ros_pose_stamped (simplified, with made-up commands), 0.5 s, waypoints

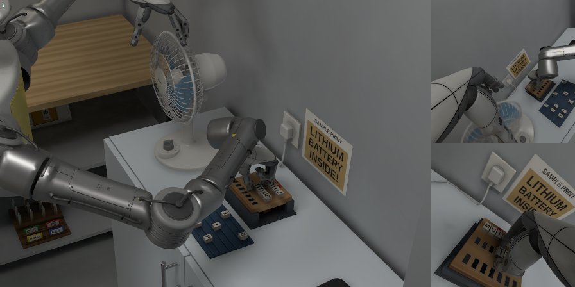R 706 13 872, 1 0 -100, 96 29 1, 13, tips 15 28 134, 17 68 134, 7 47 72, -11 45 65. L 464 144 1248, 0 0 -100, -100 0 0, 104, tips 9 10 133, 25 -112 135, 6 -113 135, -11 -113 131. Base. Camera 355 -1420 1990, 13 82 -56, 99 -16 1
right_pose: {position: {x: 0.7061, y: 0.0129, z: 0.8719}, orientation: {x: 0.596, y: 0.803, z: 0.002, w: 0.002}}
right_gripper: {position: 0.0135}
right_thumb: {thumb_x: 0.0149, thumb_y: 0.0280, thumb_z: 0.1340}
right_index: {index_x: 0.0170, index_y: 0.0682, index_z: 0.1343}
right_middle: {middle_x: 0.0074, middle_y: 0.0472, middle_z: 0.0724}
right_ring: {ring_x: -0.0115, ring_y: 0.0454, ring_z: 0.0648}
left_pose: {position: {x: 0.4641, y: 0.1442, z: 1.2481}, orientation: {x: 0.707, y: -0.707, z: -0.001, w: 0.001}}
left_gripper: {position: 0.1037}
left_thumb: {thumb_x: 0.0088, thumb_y: 0.0099, thumb_z: 0.1331}
left_index: {index_x: 0.0249, index_y: -0.1125, index_z: 0.1348}
left_middle: {middle_x: 0.0065, middle_y: -0.1126, middle_z: 0.1353}
left_ring: {ring_x: -0.0114, ring_y: -0.1133, ring_z: 0.1313}
base: {forward: 0.0000, left: 0.0000, turn_left: 0.000}

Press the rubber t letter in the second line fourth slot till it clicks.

right_pose: {position: {x: 0.6968, y: 0.0098, z: 0.8861}, orientation: {x: 0.596, y: 0.803, z: 0.003, w: 0.003}}
right_gripper: {position: 0.0181}
right_thumb: {thumb_x: 0.0154, thumb_y: 0.0289, thumb_z: 0.1340}
right_index: {index_x: 0.0152, index_y: 0.0787, index_z: 0.1352}
right_middle: {middle_x: 0.0063, middle_y: 0.0471, middle_z: 0.0794}
right_ring: {ring_x: -0.0105, ring_y: 0.0442, ring_z: 0.0702}
left_pose: {position: {x: 0.4649, y: 0.1442, z: 1.2478}, orientation: {x: 0.707, y: -0.707, z: -0.001, w: 0.000}}
base: {forward: 0.0007, left: 0.0003, turn_left: 0.000}
